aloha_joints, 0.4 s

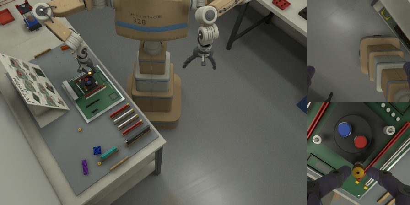R joints 93 68 -118 129 -69 -15 -107, 245 -382 84, -1 0 -100, -25 -97 0, 21, tips 0 -19 146, 0 19 146. L joints 143 28 -124 105 -73 42 -110, 369 254 361, 0 0 -100, 0 -100 0, 126, tips 0 75 146, 0 -74 147. Torso joints 558. Base. Camera 1125 69 1388, -47 -3 -88, -5 100 0
[2.494, 0.485, -2.168, 1.834, -1.272, 0.727, -1.927, 1.00, 0.000, 0.075, 0.146, 0.000, -0.074, 0.147, 1.631, 1.194, -2.064, 2.258, -1.210, -0.262, -1.876, 0.17, 0.000, -0.019, 0.146, 0.000, 0.019, 0.146, 0.558, 0.000, 0.000, 0.000]

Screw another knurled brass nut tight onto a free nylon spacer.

[2.495, 0.484, -2.168, 1.833, -1.273, 0.729, -1.928, 1.00, 0.000, 0.075, 0.146, 0.000, -0.074, 0.147, 1.671, 1.194, -2.115, 2.262, -1.186, -0.259, -2.833, 0.00, 0.000, -0.012, 0.146, 0.000, 0.015, 0.146, 0.557, 0.000, 0.000, 0.000]
